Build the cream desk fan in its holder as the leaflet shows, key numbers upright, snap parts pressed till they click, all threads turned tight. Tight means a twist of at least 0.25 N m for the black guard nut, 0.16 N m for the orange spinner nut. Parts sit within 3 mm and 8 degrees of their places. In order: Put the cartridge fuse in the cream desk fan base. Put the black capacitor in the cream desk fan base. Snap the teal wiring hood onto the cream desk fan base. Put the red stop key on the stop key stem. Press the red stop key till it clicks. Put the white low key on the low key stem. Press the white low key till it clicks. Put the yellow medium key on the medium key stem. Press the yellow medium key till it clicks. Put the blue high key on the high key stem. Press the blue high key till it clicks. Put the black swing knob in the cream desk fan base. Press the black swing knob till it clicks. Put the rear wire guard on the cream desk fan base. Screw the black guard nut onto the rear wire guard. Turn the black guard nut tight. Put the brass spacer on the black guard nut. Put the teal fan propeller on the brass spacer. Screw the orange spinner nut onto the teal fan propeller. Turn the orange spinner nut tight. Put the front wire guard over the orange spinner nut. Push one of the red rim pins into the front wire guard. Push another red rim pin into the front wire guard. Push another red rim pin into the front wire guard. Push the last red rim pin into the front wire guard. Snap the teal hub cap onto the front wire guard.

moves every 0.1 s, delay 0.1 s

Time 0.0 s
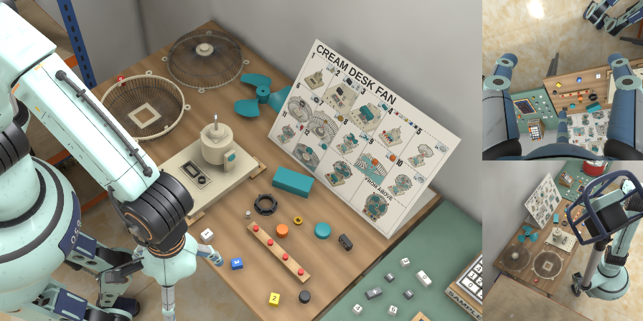C555 R467721342499600500502500600142t500418647i571541647m429541647e408614387

hold
B500499503
B499495512
B499491523
B499486535
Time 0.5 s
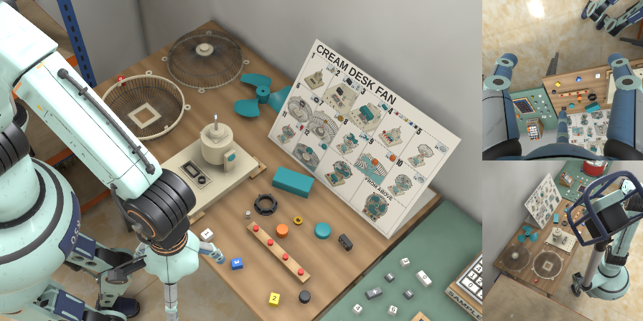C555 R469721343499600500500500600142t500418647i571541647m429541647e408614387

B498482545
B498479554
B498475562
B498473568
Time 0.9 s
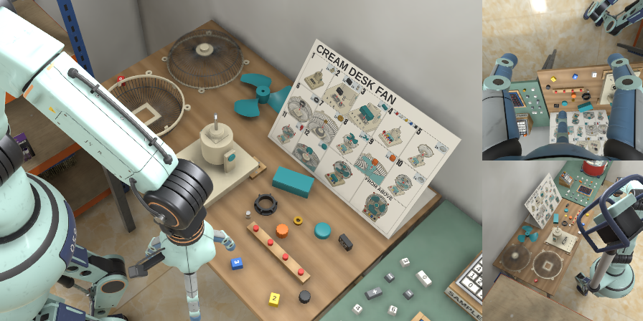C555 R475721348499600500485500599142t500418647i571541647m429541647e409614383

B498471573
B498470577
B498469578
B498470576
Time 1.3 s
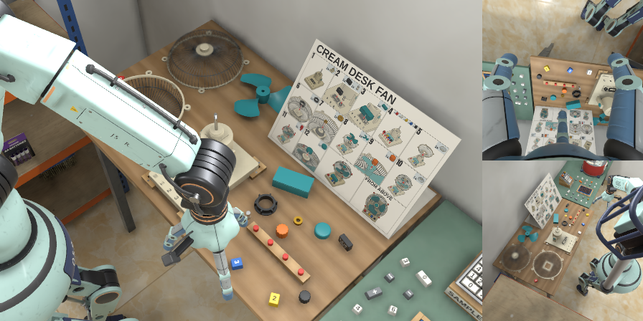C555 R484721357499600500463500593142t500418647i571541647m429541647e411614376

B498471573
B498472571
B498475563
B498478557
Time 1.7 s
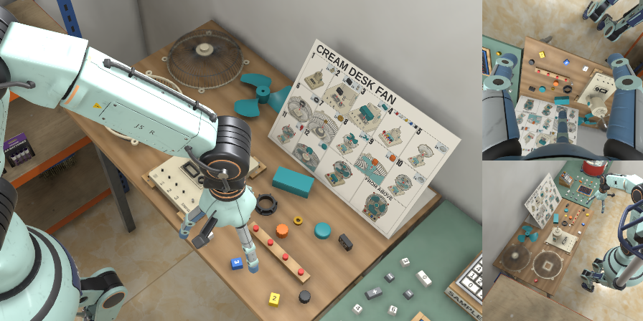C555 R491721367499600500444500583142t500418647i571541647m429541647e415614370

B498481547
B499485538
B499490526
B499494515
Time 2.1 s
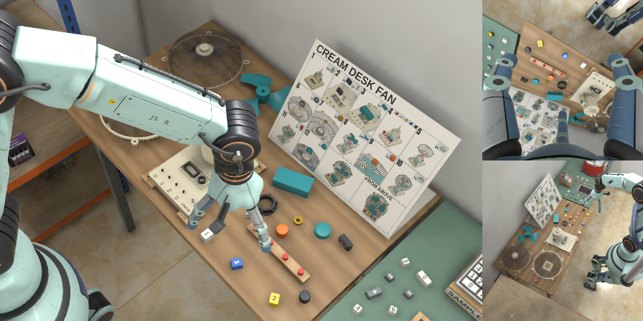C555 R494721375499600500433500574142t500418647i571541647m429541647e419614367

hold
hold
hold
hold
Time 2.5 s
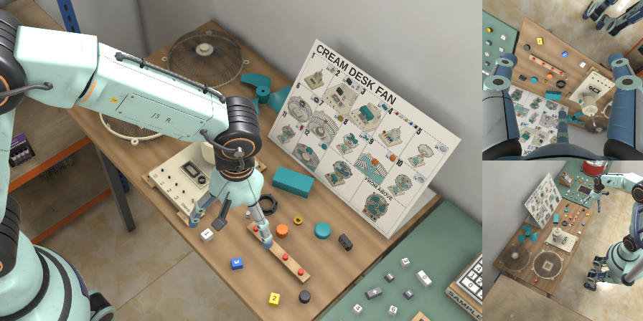C555 R494721376499600500432500573142t500418647i571541647m429541647e419614366

hold
R501503506500506500500t500509500i492495500m508495500
R502506513500512500500t500512500i490494500m510494500
R503512518500515500500t500511500i491495500m509495500
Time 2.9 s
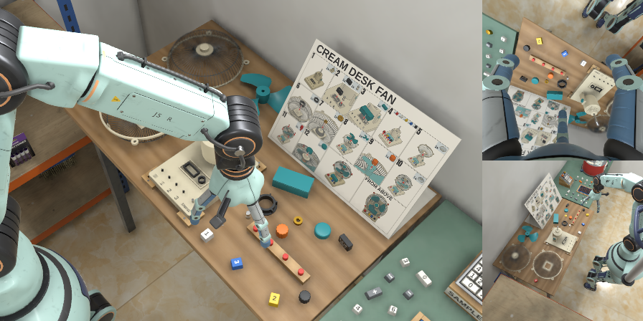C555 R494722377499600500437500578136t500424647i566538647m434538647e420615367

R504518520500516500500t500508499i491495499m509495499
R504521520501517500500t500506500i491495500m509495500
R503521520501517500500t500505500i491495500m509495500
R503521520500517500500t500506500i490494500m510494500
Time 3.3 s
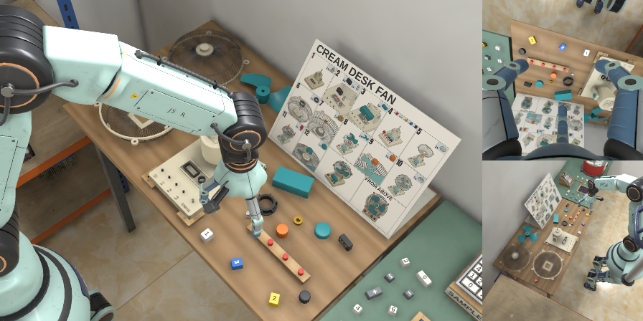C555 R495730386499600500458500591111t500435647i554531647m446531647e425617370

R503521520500517499500t500507500i490494500m510494500
R503522520501517499500t500508500i490494500m510494500
R503522519501517500500t500508500i490494500m510494500
R503522519500517500500t500508500i490494500m510494500
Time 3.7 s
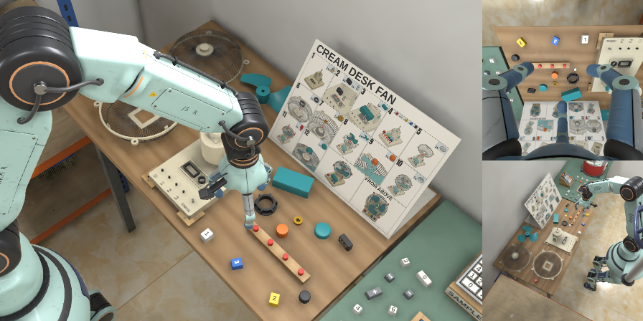C555 R497739395500600500483500598086t500444647i542524647m458524647e431621374

R503523519500517500500t500508500i489494500m511494500
R503523519501517500500t500509500i489494500m511494500
R503523517501517500500t500512500i489494500m511494500
R503524517500517499500t500512500i489494500m511494500
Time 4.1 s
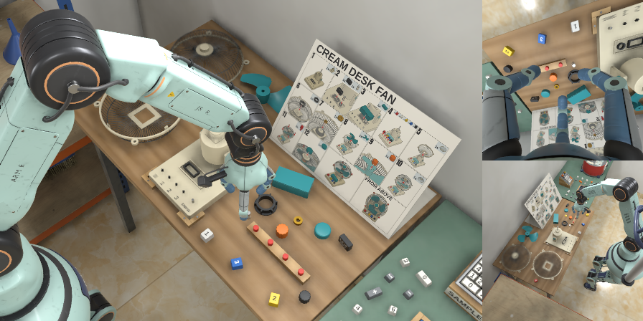C555 R498749403499600500509500600059t500455647i529517647m471517647e438627379

R503524516500516499500t500512500i490494500m510494500
R502525515501517500500t500512500i495497500m505497500
R502525514501517500500t500513500i496498500m504498500
R502526512500517500500t500507500i498499499m502499499
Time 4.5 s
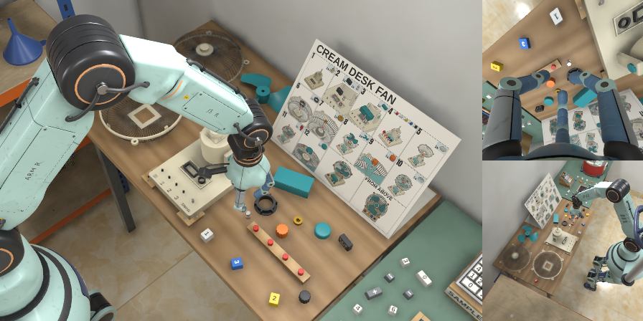C555 R499760410500600500534500594034t500471647i519511647m480511647e444633385

R502527510500517500500t500509496i485492493m515492493
R501528506501517499500t500504500i499499500m501499500
R501528503501516499500t500509497i491495496m509495496
R500521501500512500500t500516493i484490489m517490489
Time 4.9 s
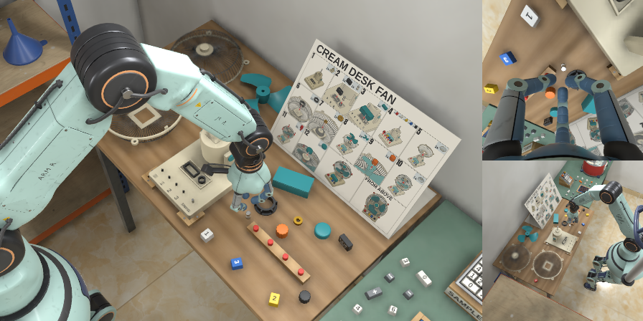C555 R500772413500600500557500582017t500480646i512507645m488507645e450641390

R499514500500508500500t500499501i505503502m495503502
R500507500500504499500
R500503500500502500500
R500501500
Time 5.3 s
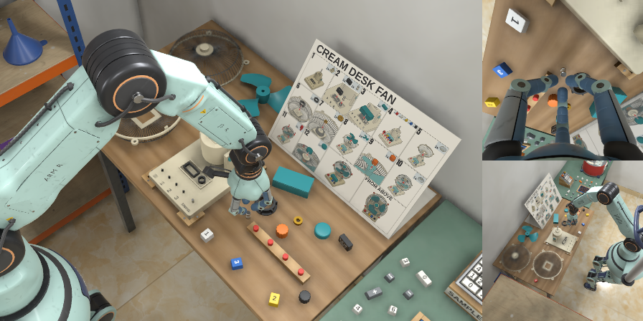C555 R500778414500600500566500575018t500482646i514508645m486508645e453645391

hold
hold
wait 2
R500506501
R500513501
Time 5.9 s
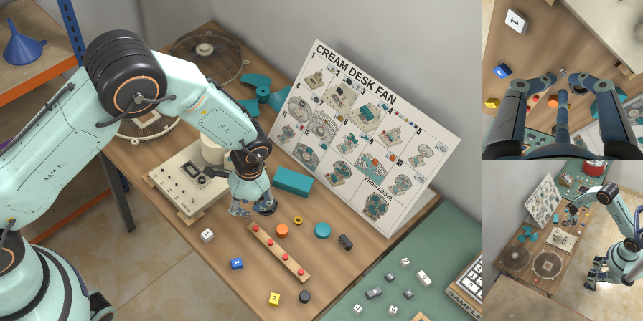C555 R500778414500600500566500575023t500481646i517510646m483510646e453645391

R500516501
R501517501
R500513500
R500507500
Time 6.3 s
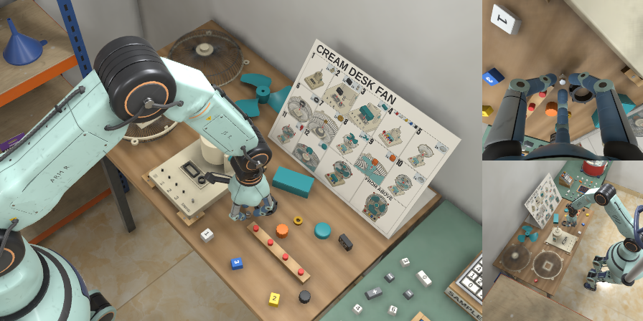C555 R500785414500600500566500575023t500481646i517510646m483510646e456650393

R500503500
R500502500
hold
hold
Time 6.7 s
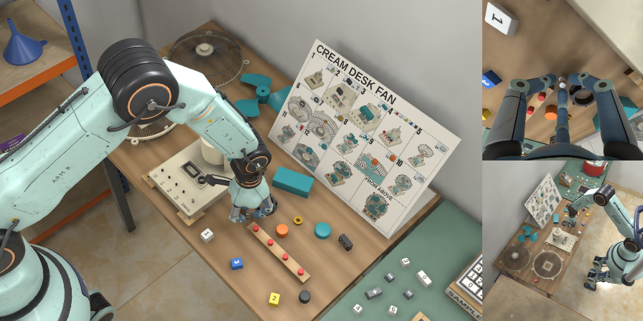C555 R500787414500600500566500575023t500481646i517510646m483510646e456651394

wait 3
Rt500504500i496498500m504498500
hold
Rt500504500i496497500m504497500
Rt500504500i496497500m504497500
Rt500504500i496497500m504497500
